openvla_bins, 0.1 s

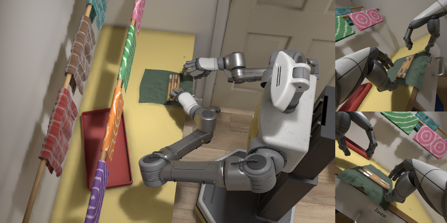R 113 -174 1937, -59 38 71, -81 -28 -52, 50, tips 13 18 134, 25 84 135, 7 84 135, -11 85 132. L 57 -50 1853, -33 7 94, 49 87 11, 50, tips 13 -17 134, 25 -83 135, 6 -84 135, -11 -85 131. Base. Camera 2441, 0 -47 -88

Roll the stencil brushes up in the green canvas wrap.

129 128 130 128 122 130 124 128 128 128 128 128 128 128 128 128 128 128 128 134 128 132 134 121 125 121 128 128 128 128 128 128 128 128 128 128 128 128 128 128 128
